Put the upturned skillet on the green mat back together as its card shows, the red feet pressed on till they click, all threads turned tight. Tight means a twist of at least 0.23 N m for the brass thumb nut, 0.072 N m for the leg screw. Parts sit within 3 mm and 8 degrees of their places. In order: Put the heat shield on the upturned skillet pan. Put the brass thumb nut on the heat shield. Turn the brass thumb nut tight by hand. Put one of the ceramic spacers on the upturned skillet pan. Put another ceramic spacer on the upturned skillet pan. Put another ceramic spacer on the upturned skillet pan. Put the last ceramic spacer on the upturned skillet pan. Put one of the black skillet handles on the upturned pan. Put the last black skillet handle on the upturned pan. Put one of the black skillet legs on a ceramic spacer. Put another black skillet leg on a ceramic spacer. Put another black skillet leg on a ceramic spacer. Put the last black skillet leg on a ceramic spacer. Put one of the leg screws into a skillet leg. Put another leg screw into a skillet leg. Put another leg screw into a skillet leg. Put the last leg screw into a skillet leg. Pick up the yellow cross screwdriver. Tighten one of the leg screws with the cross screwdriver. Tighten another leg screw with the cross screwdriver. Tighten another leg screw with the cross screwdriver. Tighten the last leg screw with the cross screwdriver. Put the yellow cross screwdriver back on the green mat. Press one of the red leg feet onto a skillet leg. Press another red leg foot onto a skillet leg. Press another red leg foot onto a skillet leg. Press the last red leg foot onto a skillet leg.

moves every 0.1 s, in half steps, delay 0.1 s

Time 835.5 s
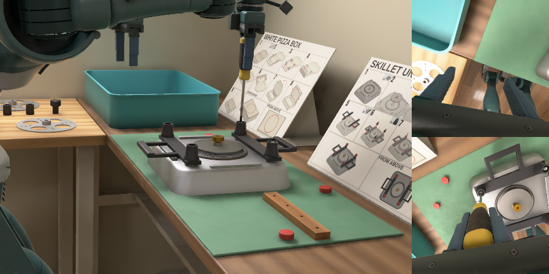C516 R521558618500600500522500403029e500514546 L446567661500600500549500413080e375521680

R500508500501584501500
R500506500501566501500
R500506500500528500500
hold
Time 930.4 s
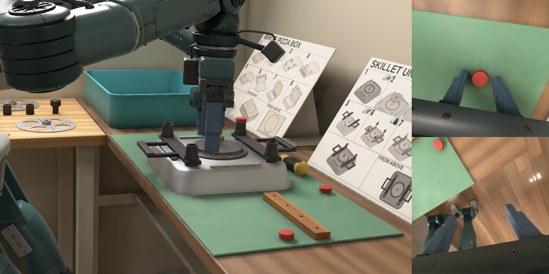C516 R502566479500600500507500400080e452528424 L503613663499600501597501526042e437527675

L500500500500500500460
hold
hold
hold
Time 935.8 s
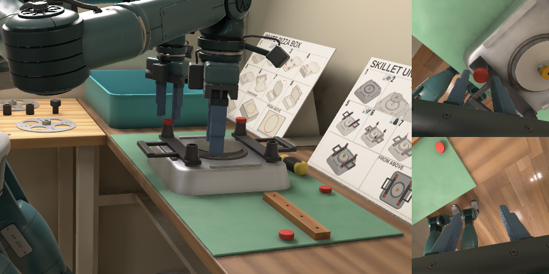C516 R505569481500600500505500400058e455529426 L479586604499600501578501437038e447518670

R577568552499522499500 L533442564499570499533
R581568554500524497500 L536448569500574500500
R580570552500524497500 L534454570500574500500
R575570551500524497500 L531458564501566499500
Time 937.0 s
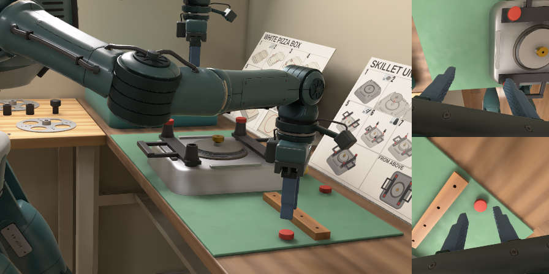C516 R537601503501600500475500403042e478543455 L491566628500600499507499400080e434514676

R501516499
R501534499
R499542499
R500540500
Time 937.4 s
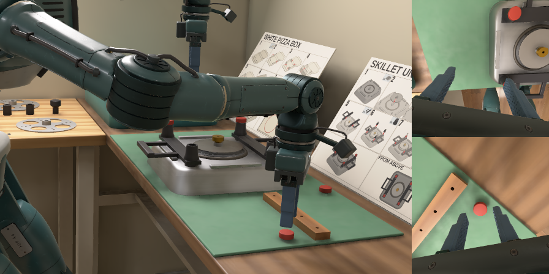C516 R537606503501600500475500403042e478544455 L491566628500600499507499400080e434514676

R500530500500502500500
R500518500
R500508500500500500500
R500504500
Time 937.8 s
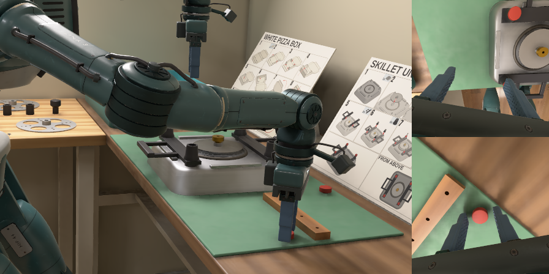C516 R537612503500600500474500403042e478547456 L491566628500600499507499400080e434514676

hold
R500500500500500500460
R500500500500500500460
R500500500500500500462
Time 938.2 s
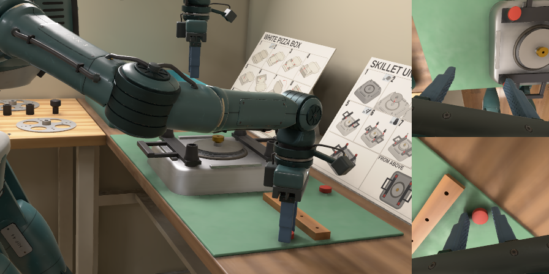C516 R537612503500600500474500403033e478547456 L491566628500600499507499400080e434514676

hold
hold
hold
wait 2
R495480506
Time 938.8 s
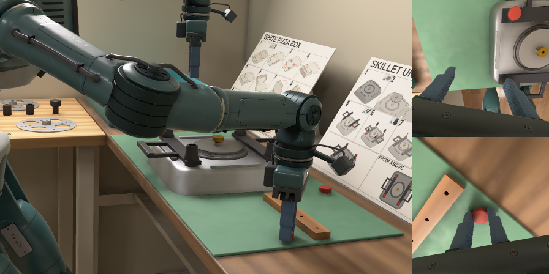C516 R537612503500600500474500403024e478547456 L491566628500600499507499400080e434514676

R486458517500496500500
R469444542500486500500
R450440568500472500500
R439442583500462500500
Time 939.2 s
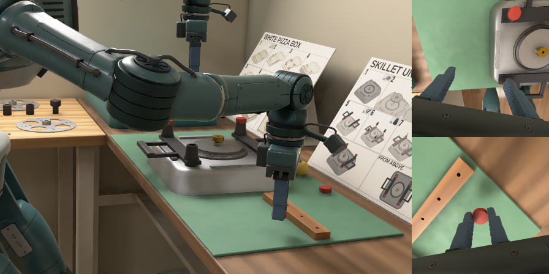C516 R532603509501600500481500402024e478545455 L491566628500600499507499400080e434514676

R436448586499456501500
R435452587500454503500
R434456589500454503500
R434456589500452500500
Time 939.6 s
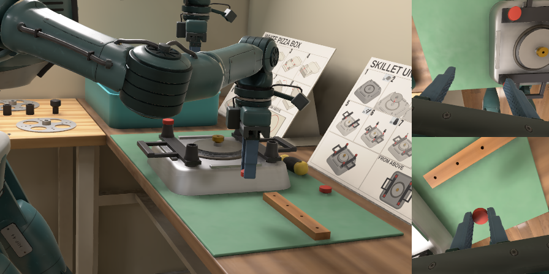C516 R519592528501600500514500401024e482541460 L491566628500600499507499400080e434514676

R434456589500454500500
R434456589501454501500
R434458589501454501500
R438466581500464500500
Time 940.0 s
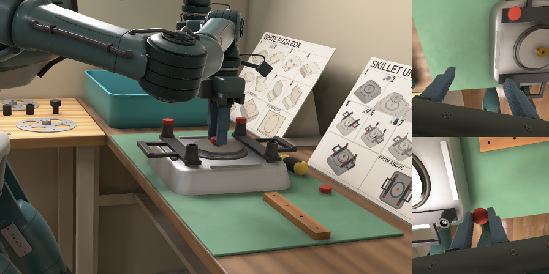C516 R504582547501600500548500412024e486538472 L491566628500600500507500400080e434514676

R446476570500474500500
R463494548e507484542
R481508526500496500500e505482521
R493510510e502492507
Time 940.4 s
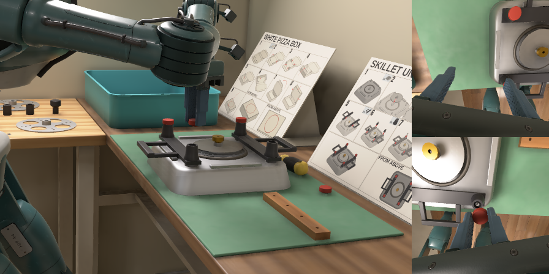C516 R494579560501600500561499421024e489535485 L491566628500600499507499400080e434514676

Re500500500
R500500500501500501500
hold
R501502499
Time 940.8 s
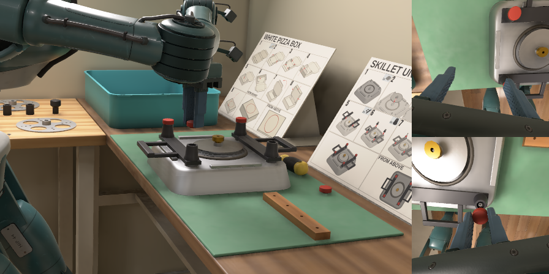C516 R494580561500600500561500421024e489534485 L491566628500600499507499400080e434514676

R501516499
R501530499
R501538499
R500540500
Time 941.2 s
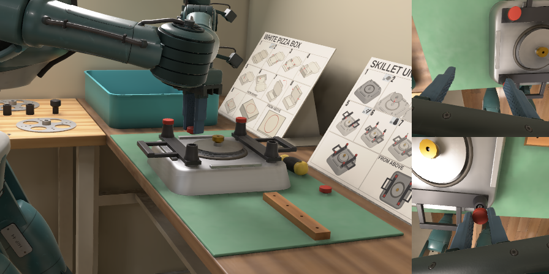C516 R494584560500600500561500421024e489535485 L491566628500600499507499400080e434514676

R500534500
R500528500
R501520499
R501518499
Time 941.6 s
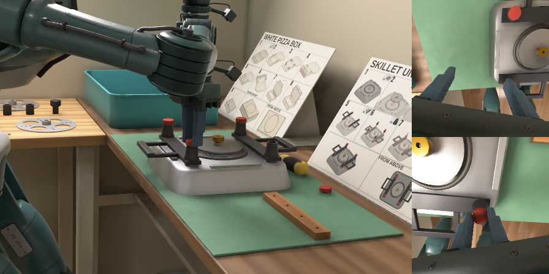C516 R494589561501600501561500421024e488539485 L491566628500600499507499400080e434514676

R501520499499500501500
R501518499
R501510499
R501502499
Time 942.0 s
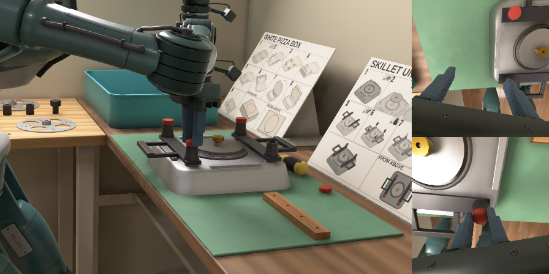C516 R494589561500600500562500421024e488538485 L491566628500600499507499400080e434514676

R501498499
R503494500
hold
hold
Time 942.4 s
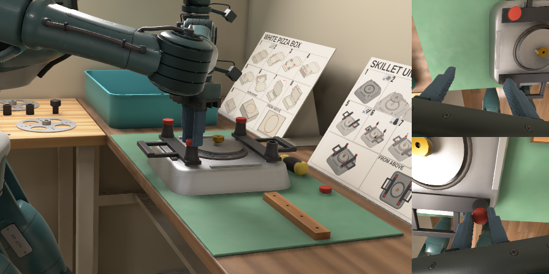C516 R494589561500600500561500421024e489538485 L491566628500600499507499400080e434514676

hold
R501496499
R501498499500500500511
hold
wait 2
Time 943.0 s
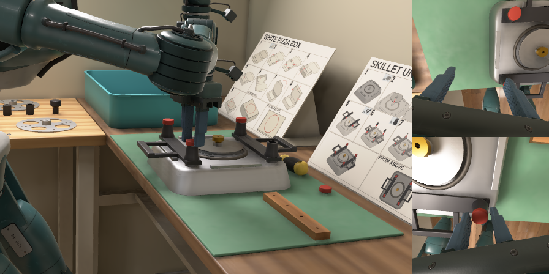C516 R494589560500600500562500421035e489538485 L491566628500600499507499400080e434514676

R499498501
R500484500
R500470500
R500464500
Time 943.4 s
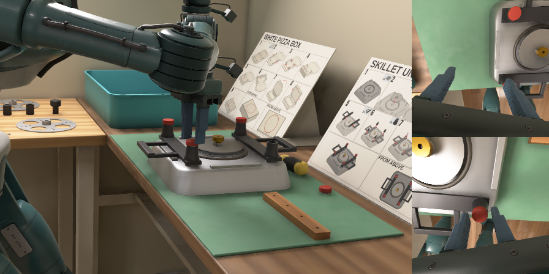C516 R494587560500600500562500421035e489537485 L491566628500600499507499400080e434514676

R500468500
R500480500
hold
hold
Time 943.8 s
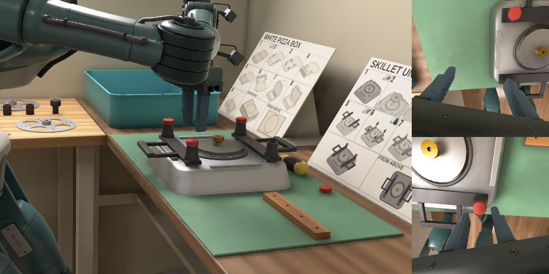C516 R494581560500600500562500421035e489534485 L491566628500600499507499400080e434514676

hold
B500500504
B500500515
B500500530
B500500545
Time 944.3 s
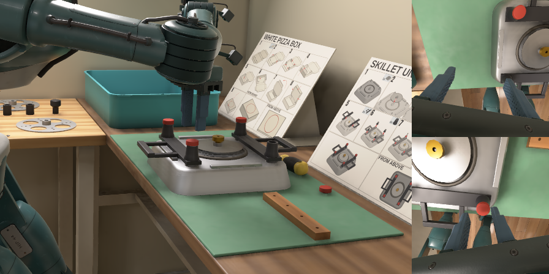C516 R494581563500600500564500423035e490534487 L489566631500600500510500400080e432514677

B500500558
B500500566
B500500570
B500500570
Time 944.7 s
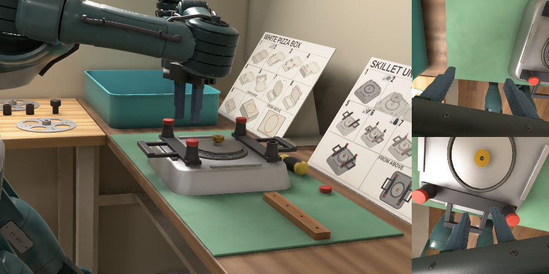C516 R489581580500600500576500436035e499534503 L473566646500600499527499404080e410514681

B500499566
B500499558
R500500500501500499500 B500500547
L500500500501500501500 B500500533
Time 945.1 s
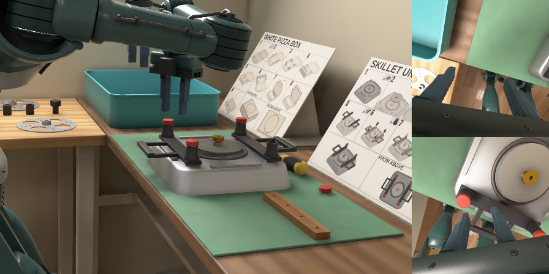C516 R481581597500600500587500451035e506534524 L452566658500600499545499411080e383514681

L500500500 B500500517
hold
hold
hold
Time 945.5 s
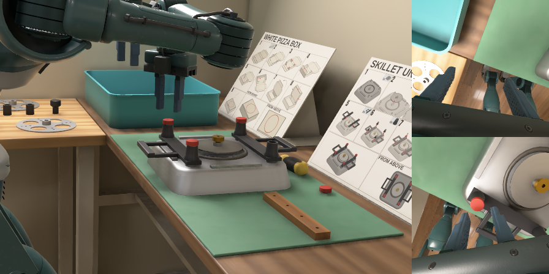C516 R479581601500600500589500455035e507534531 L447566660500600500549500413080e375514680

hold
R510480495
R527464489500504500507
R563472474500516497500
